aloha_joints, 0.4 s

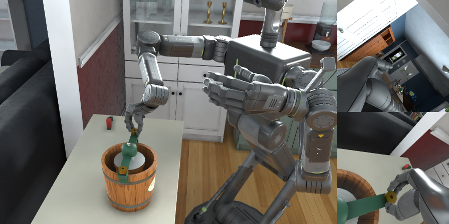R joints 97 27 -109 98 75 -105 150, 471 -188 240, 1 0 -100, 18 -98 0, 21, tips 14 29 124, 24 66 125, 6 65 125, -10 43 56, -22 42 50. L joints 53 38 13 100 84 -64 73, 503 302 679, 25 -96 16, -96 -27 -11, 96, tips 15 12 123, 21 -106 124, 4 -106 125, -13 -107 122, -28 -104 102. Torso joints 332. Base. Camera 990 786 964, -49 -71 -50, -83 55 4
[0.920, 0.661, 0.219, 1.754, 1.462, -1.119, 1.267, 1.00, 0.015, 0.012, 0.123, 0.021, -0.106, 0.124, 0.004, -0.106, 0.125, -0.013, -0.107, 0.122, -0.028, -0.104, 0.102, 1.696, 0.469, -1.897, 1.706, 1.301, -1.838, 2.610, 0.22, 0.014, 0.029, 0.124, 0.024, 0.066, 0.125, 0.006, 0.065, 0.125, -0.010, 0.043, 0.056, -0.022, 0.042, 0.050, 0.332, 0.000, 0.000, 0.000]

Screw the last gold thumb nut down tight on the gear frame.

[0.908, 0.655, 0.225, 1.757, 1.460, -1.119, 1.261, 1.00, 0.015, 0.012, 0.123, 0.021, -0.106, 0.124, 0.004, -0.106, 0.125, -0.013, -0.107, 0.122, -0.028, -0.104, 0.102, 1.776, 0.350, -2.049, 1.496, 1.619, -1.803, 2.869, 0.07, 0.019, 0.040, 0.122, 0.023, 0.060, 0.124, 0.006, 0.063, 0.124, -0.010, 0.042, 0.056, -0.021, 0.042, 0.050, 0.336, 0.000, 0.000, 0.000]
